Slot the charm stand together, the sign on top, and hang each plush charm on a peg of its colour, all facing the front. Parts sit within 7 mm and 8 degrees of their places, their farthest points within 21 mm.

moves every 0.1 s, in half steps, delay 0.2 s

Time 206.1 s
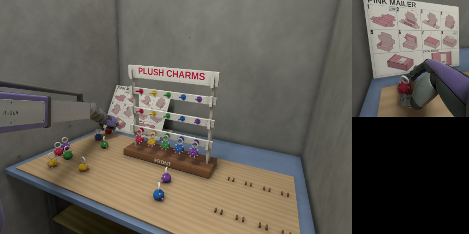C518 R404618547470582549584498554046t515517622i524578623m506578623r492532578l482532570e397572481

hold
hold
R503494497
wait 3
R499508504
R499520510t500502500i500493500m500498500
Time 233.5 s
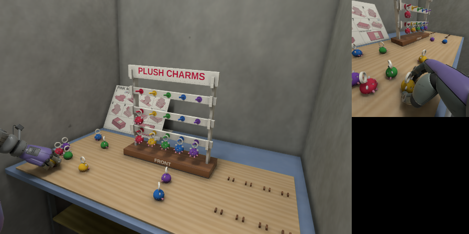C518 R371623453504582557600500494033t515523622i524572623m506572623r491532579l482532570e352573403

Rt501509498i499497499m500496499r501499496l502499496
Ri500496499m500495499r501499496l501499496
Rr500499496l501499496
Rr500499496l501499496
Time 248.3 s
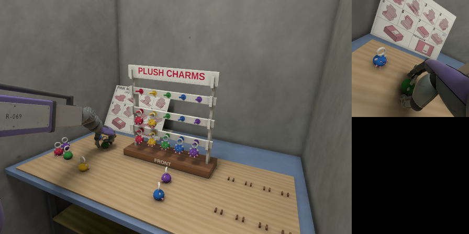C518 R412622503485597518564496577050t515515622i524580623m507581623r492532578l482532570e403568446

R504498495509500516500
R504500495512500519500
R506500496514500520500
R506500494512500519500
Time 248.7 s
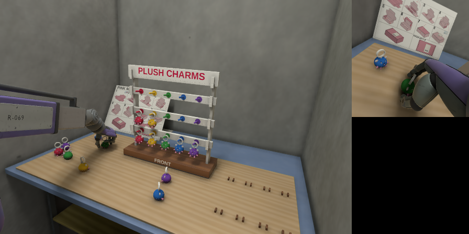C518 R412622502475594523564498577050t515515622i524580623m507581623r492532578l482532570e407569443

R506500496511500517500
R505498498510498514500
R503498497507498509500
hold
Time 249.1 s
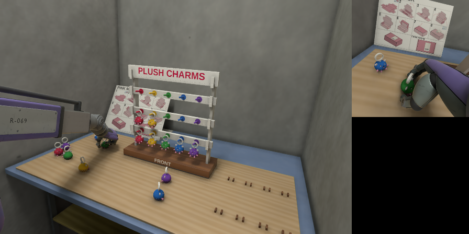C518 R413623502464588530564500577050t515515622i524580623m507581623r492532578l482532570e412571440

hold
hold
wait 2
R501500498499504502500t500502500i500496500m500496500
R501504498499508502500t500505500i500492500m500493500
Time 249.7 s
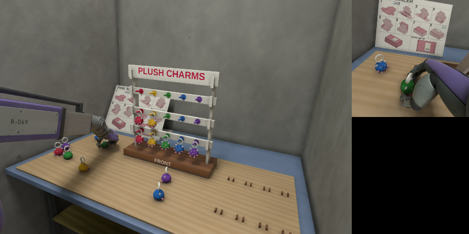C518 R413623502462587532563499577050t515515622i524580623m507581623r492532578l482532570e413572439

Rt500509500i500489500m500490500
Rt500509500i500492500m500494500
Rt500507500m500494500
Rt500496500m500498500
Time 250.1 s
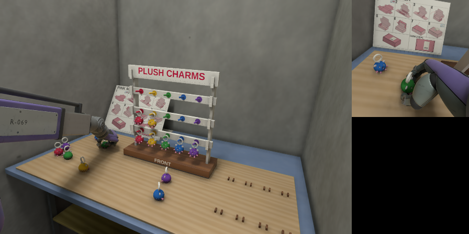C518 R413623502462587533566500575036t515521622i524572623m507573623r492532578l482532570e412573439

Rt501500499i499496499m499496499r500499499
Rt501505498i499494499m499495498r500499496l501499497
Rt501508498m499495498l501499496
Rt501509499i500495500m500495499r500499496l502499496
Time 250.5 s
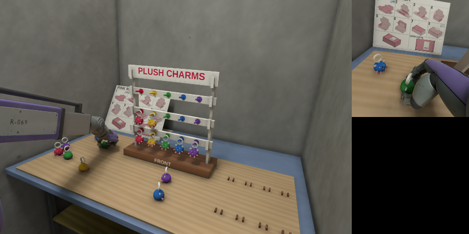C518 R413623502462587533566500575034t515520622i524569623m506569623r492531578l482532570e412573439

Ri500494499m500495499r500499496l502500496
Rr500499496l502500496
R503494499t500511498i499493499m500494499r500499496l501499496
R503482499r500499496l500499496
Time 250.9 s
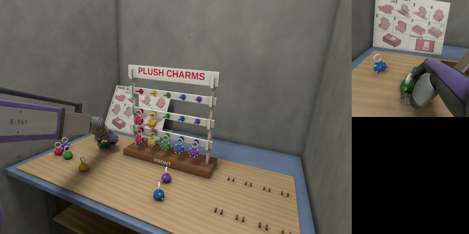C518 R413623502462587533566500575032t515521622i524568623m506567623r492530574l484531564e412573439

R504468495500502500500r500499496
R512458483500508500500
R523452470498514499500t501512497r500499496l500501498
R536450458496520499500
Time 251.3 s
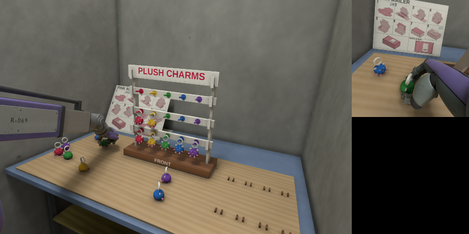C518 R414619502463587533567500574031t514521622i524567623m506567623r492529569l483530560e413570439

R546452448497526497500m500494498r500500496
R551452446497528497500t501513497r500500497l500500499
R551456446497528497500r500500497
R552456448499528497500i499493499
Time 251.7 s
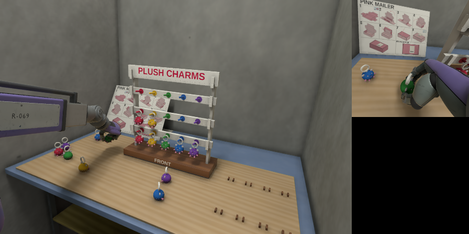C518 R422609493470588537578501563031t515521622i524567623m506567623r492528566l483531558e413561432

R554458449499528497500
R558460450496528499500
R557460452496528499500
R558462455499528497500
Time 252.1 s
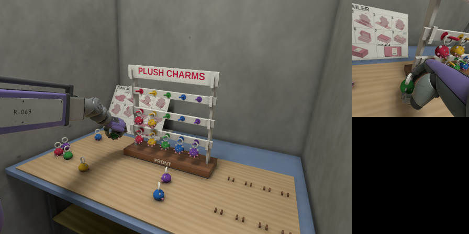C518 R433600482479589541589500546031t515521622i524567623m506567623r492528565l483531557e415553423

R560462456499528497500
R561466458498528499500
R563466459498528499500
R565468459498528499500
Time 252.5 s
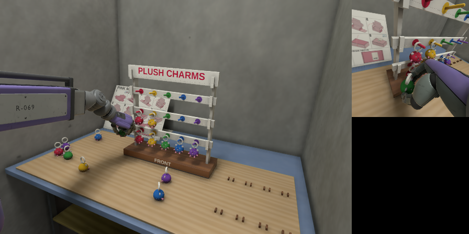C518 R446593473488590543596500527031t515521622i524567623m506567623r492528565l483531557e419546417

R567468460500528500500
R568470465501528498500
R568472465501528498500
R569472467500528500500
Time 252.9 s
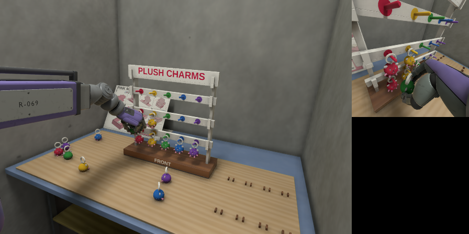C518 R462585463498590544600500505031t515521622i524567623m506567623r492528565l483531557e427539413

R571474468500528500500
R572476470500526500500
R571476472502526501500
R561484483502520501500
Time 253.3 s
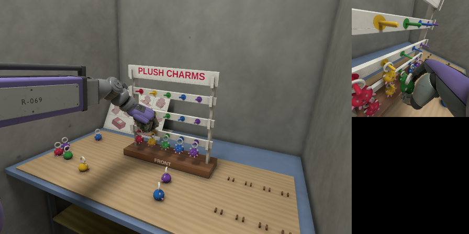C518 R475581458505590544599501487031t515521622i524567623m506567623r492528565l483531557e433536413

R547490498500514500500
R533498514500508500500
R521502524
R510502519501502498500
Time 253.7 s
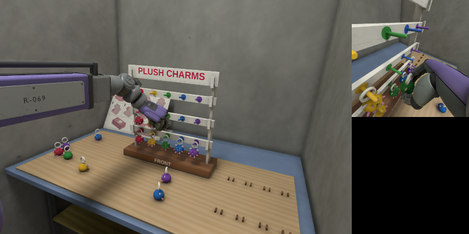C518 R488578456510589544596502474031t515521622i524567623m506567623r492528565l483531557e443533416

hold
hold
hold
hold
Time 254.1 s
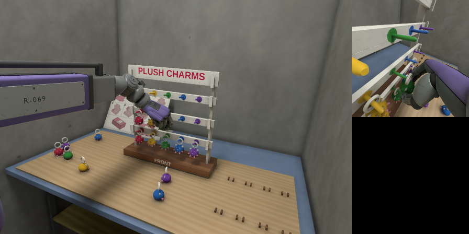C518 R489578459511589544596501473031t515521622i524567623m506567623r492528565l483531557e444533419

R504500512500502500500
R508502526500504500500
R512506532
R513508528503502499500
R510508519
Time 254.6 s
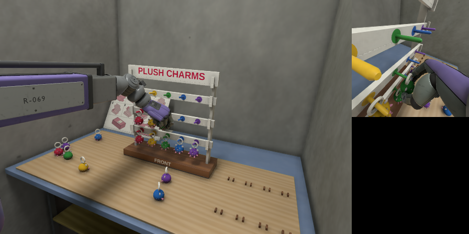C518 R490579462512589544596501471031t515521622i524567623m506567623r492528565l483531557e446534424

R505508510t501509498i500495499m500495498
R501504503500500500500t500503500i500498500m500498500
Rt500499500i500501500m500501500r500500501
Rr500500501
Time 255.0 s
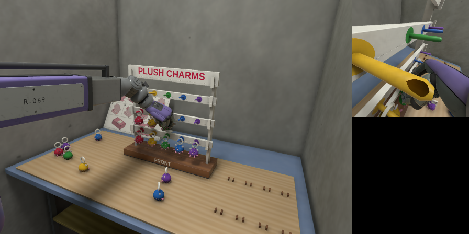C518 R492581466513589544596501471031t515521622i524567623m506567623r492528565l483531557e447536426

Rt500499500i500501500m500501500r500500499
Ri500501500m500501500r500500499
Rt500498500i500502500m500503500
Rm500502500
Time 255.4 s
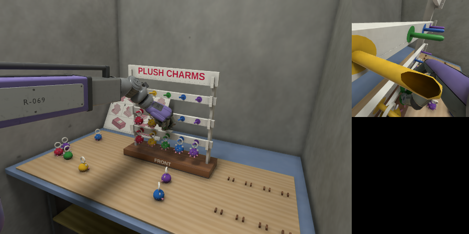C518 R492581466513589544596501471035t515519622i524569624m506569623r492528565l483531557e447536427

Rt500499500i500502500m500503500r500500502l500500502
Rt500501500i500503500m500503500r500500505l500500505
Rt500503500i500503499r499502508l500501510
Rt501504500i500501499m500501499r499501506l500501507
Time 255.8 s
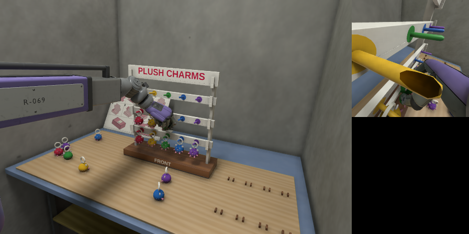C518 R492581466513589544596501471039t514518622i524572624m507572623r492528567l483530559e447536427

hold
Rr500501503l500501502
Rt500501500r500501503l500501502
Rl500501502
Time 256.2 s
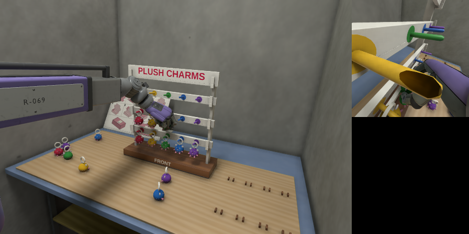C518 R492581466513589544596501471036t515522622i524572623m507573623r492529574l482531565e447536427

Rt500499500i500502500m500501500r500501503l500501505
hold
hold
hold
hold
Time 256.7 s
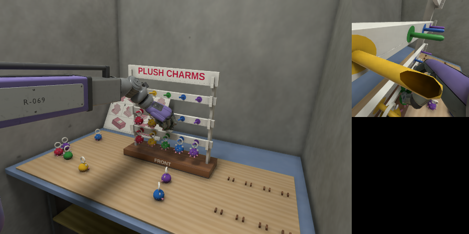C518 R492581466513589544596501471038t515521622i524574623m507574623r492531578l482532570e447536427

hold
Rt500498500i500501500m500502500
hold
Ri500501500
hold
hold
hold
Rt500498500i500502500m500502500
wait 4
R495498485t500499500i500501500m500501500
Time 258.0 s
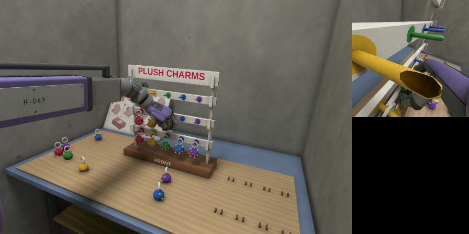C518 R492581466513589544596501471045t515518622i524577623m507578623r492531579l482532570e447536427

R485498469
R467502456500498500500
R450506457498494499500
R426512480499488497500
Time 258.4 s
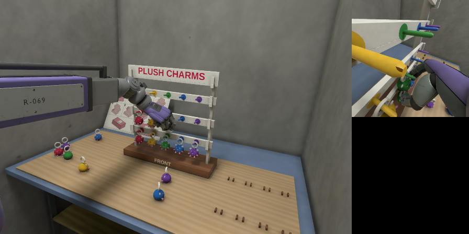C518 R490581462513589544596500471046t515517622i524578623m507579623r492531579l482532570e445536424

R407516510499484496500
R399522528499480496500
R401522533499478497500
R403522536499478497500
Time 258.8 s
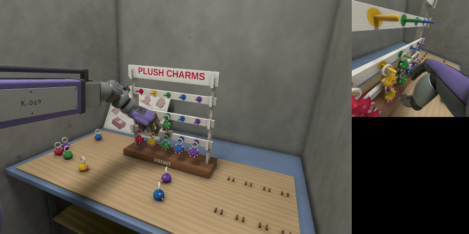C518 R473584461511589545598498480046t515517622i524578623m507579623r492531579l482532570e433538417

R404524538499476497500
R406524543500474500500
R409524546500474500500
R410526551500474500500
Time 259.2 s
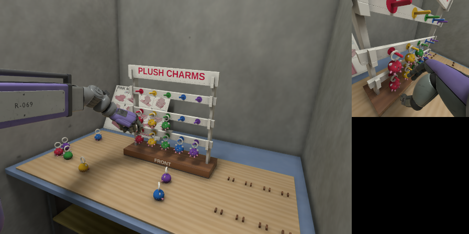C518 R449590470505589545600495499046t515517622i524578623m507579623r492531579l482532570e414544420

R413528554502472501500
R417528560501470503500
R420528563501470503500
R425528569501470503500
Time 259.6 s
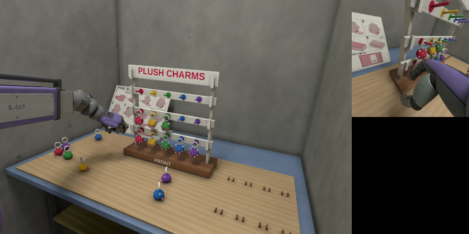C518 R432595481498589546599494516046t515517622i524578623m507579623r492531579l482532570e405548425

R430528571501468504500
R435530577502466505500
R440530581502466505500
R445530584502466507500
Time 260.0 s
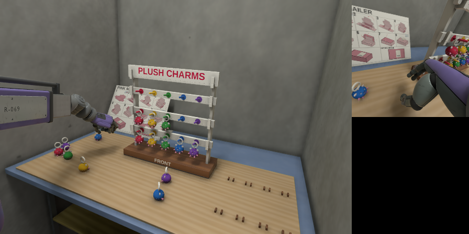C518 R414603498485589544591496540046t515517622i524578623m507579623r492531579l482532570e397555437

R450530586502468507500
R456534582502470507500
R463538574502474505500
R476536551502484505500
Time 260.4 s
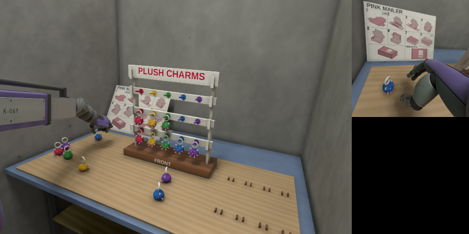C518 R403609514473588540581499558046t515517622i524578623m507579623r492531579l482532570e396560449

R486530529
R494516511
hold
hold
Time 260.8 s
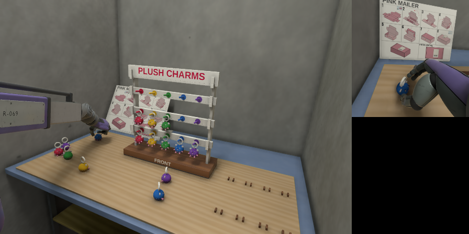C518 R398617524467587537575500566046t515517622i524578623m507579623r492531579l482532570e396568459

hold
hold
R499508504
R493520508501500498500t500502500i500498500m500499500
R492526510t500505500i500495500m500495500
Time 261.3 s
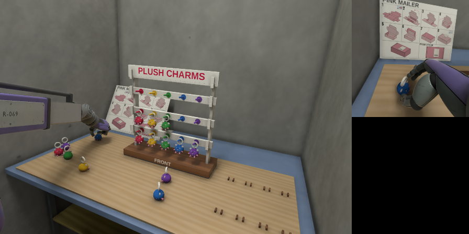C518 R398617524467586538575500566046t515517622i524578623m507579623r492531579l482532570e395568460

R493524508t500509500i500491500m500492500
R496512505t500509500i500495500m500490500
Rt500503500i500495500m500496500
R501498498t500499500i500499500
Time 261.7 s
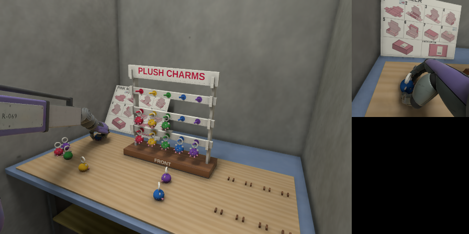C518 R396623526467587538575500566035t515523622i524572623m507573623r492531579l482532570e394573462

Rt501504498i499497499m500499499r500500498l500500499
Rt501509497i499495499m499496499r500499496l501499497
Rt501513497i499494499m499495499l501499496
Rt501511497r500499496l501499496
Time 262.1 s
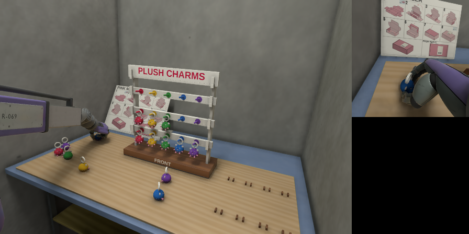C518 R396623526467587538575500566033t515523622i524571623m507571623r492531578l482532570e394574462

Ri499493499r500499496l501499496
Rm500495498r500499496l501499496
Rr500499496l501500496
R501496498t500510498r500499496l501500496
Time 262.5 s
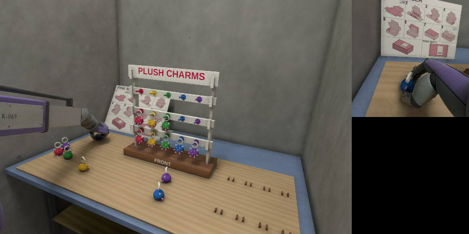C518 R396623526467587538575500566031t515525621i524571623m506570623r492530574l483531565e394574462

R501480496r500499496l501500496
R506462489500502500500r500499496
R523450466501510498500r500499496l500500497
R539448437501520496500
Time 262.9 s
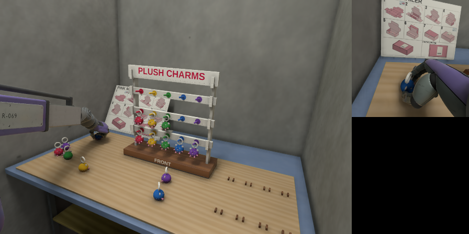C518 R396621526467587538575500566031t515524622i524571623m506570622r492529569l484531559e394572462

R552450419499526496500t501511497r500500497
R558454414499530496500
R564456414499530496500
R568458416501530498500r500501498
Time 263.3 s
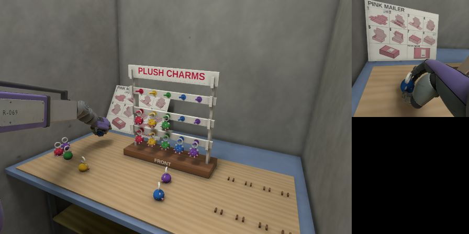C518 R407609511477587543586497552031t514524622i524571623m506570622r492528566l484531557e396562448

R574460418499528497500
R575460420499528497500
R578460424499528497500
R581462427499526497500
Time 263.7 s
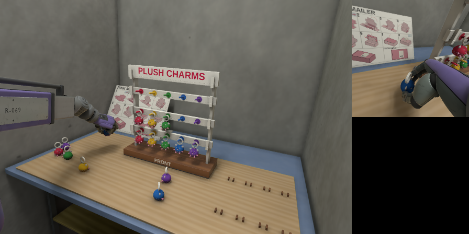C518 R420602496486588546594496535031t514524621i524571623m506570622r492529565l483531557e400556437

R585464428499526497500
R586466431500526500500
R589466434500524500500
R592466437498522499500
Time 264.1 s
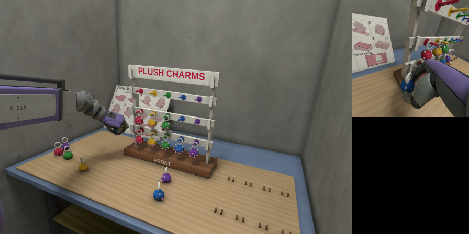C518 R437594480496588547598495517031t514524621i524571623m506570622r492529565l483531557e408549426

R593468440498522499500
R595470440499522502500
R597470443499522502500
R600470446499522502500
